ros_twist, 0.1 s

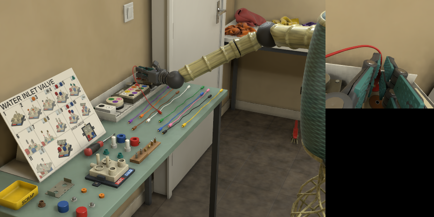R 1064 -430 84, 96 -27 -6, -27 -96 0, 10. Base. Camera -23 1583 906, 39 -82 -41, -90 -43 0

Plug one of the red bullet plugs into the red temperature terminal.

twist: {linear: {x: -0.007, y: 0.006, z: -0.055}, angular: {x: 0.06, y: 0.07, z: 0.00}}
gripper: {position: 0.000}
cmd_vel: {linear: {x: 0.000, y: 0.000}, angular: {z: 0.00}}
